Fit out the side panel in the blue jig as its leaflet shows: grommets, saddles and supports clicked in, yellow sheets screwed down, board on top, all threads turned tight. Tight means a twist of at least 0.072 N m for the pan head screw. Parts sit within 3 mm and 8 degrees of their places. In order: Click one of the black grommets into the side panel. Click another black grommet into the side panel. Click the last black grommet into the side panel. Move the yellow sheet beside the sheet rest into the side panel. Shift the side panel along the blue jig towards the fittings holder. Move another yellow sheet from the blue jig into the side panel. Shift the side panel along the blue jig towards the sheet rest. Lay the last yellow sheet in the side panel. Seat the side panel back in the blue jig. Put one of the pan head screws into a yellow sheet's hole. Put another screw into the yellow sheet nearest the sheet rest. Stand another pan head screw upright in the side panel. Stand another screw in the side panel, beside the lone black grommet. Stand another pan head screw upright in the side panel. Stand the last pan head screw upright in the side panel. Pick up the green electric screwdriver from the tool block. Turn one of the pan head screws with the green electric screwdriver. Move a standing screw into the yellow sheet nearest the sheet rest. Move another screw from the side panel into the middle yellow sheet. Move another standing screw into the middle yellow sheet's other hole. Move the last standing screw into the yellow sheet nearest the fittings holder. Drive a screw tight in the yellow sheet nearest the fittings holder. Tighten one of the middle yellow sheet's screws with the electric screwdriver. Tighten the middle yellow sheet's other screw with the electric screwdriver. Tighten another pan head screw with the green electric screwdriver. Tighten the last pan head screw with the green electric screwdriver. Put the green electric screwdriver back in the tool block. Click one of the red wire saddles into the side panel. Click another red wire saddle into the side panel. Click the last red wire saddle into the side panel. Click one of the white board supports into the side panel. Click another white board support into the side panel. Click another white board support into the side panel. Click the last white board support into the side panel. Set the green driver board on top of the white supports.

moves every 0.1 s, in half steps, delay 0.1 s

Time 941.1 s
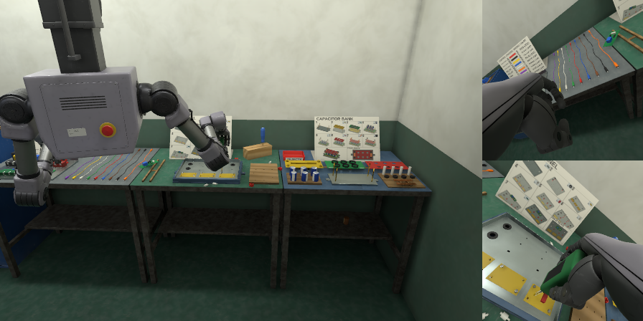C524 R471658646500600500506500600035t516521624i523571626m505571626r487568621l468565609e475629543 L282651587500600500521500402009t515470608i522437610m505456574r489460566l473462559e306643496

R495498519
R495500517
R496502515
R497502510
R499504504
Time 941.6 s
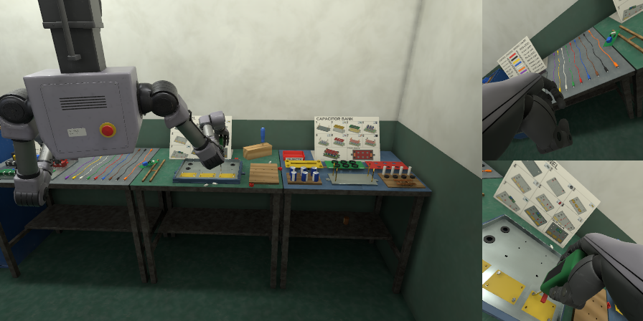C524 R470659651500600500506500600035t516521624i523571626m505571626r487568621l468565609e470629548 L282651587500600500521500402009t515470608i522437610m505456574r489460566l473462559e306643496

hold
hold
hold
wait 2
R500502500
R500508500
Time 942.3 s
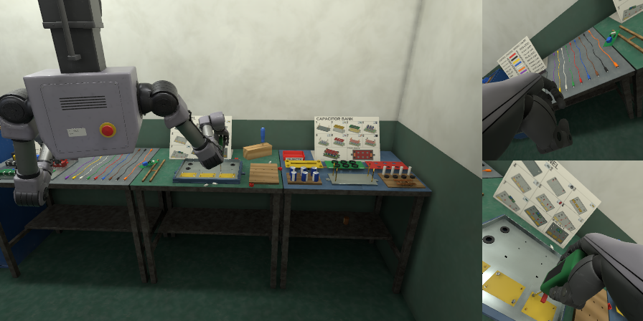C524 R469659652500600500506500600035t516521624i523571626m505571626r487568621l468565609e469629548 L282651587500600500521500402009t515470608i522437610m505456574r489460566l473462559e306643496

R501510498500502500500
R501510498
R499512496
hold
hold
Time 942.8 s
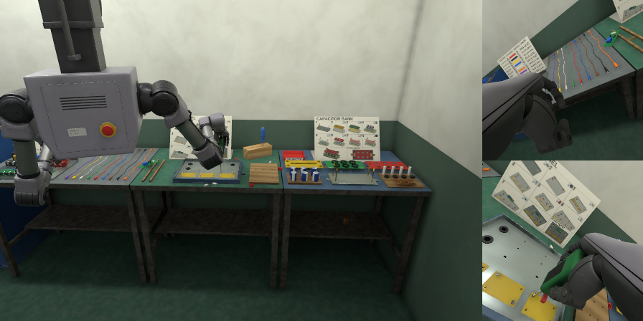C524 R470660652500600500507500600035t516521624i523571626m505571626r487568621l468565609e469630548 L282651587500600500521500402009t515470608i522437610m505456574r489460566l473462559e306643496

R497512495498502499500
hold
hold
hold
R500510494500502500500
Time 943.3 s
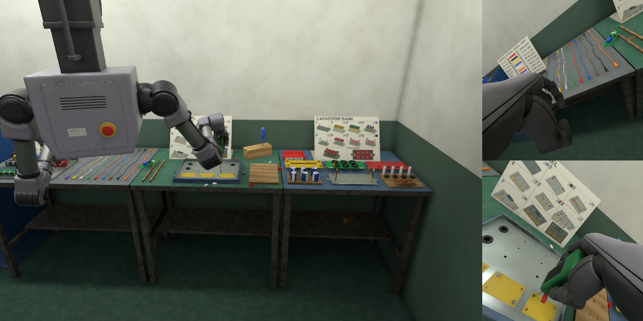C524 R469660652500600500508500600035t516521624i523571626m505571626r487568621l468565609e468630548 L282651587500600500521500402009t515470608i522437610m505456574r489460566l473462559e306643496

hold
R500510494
hold
hold
R501512498498502501500
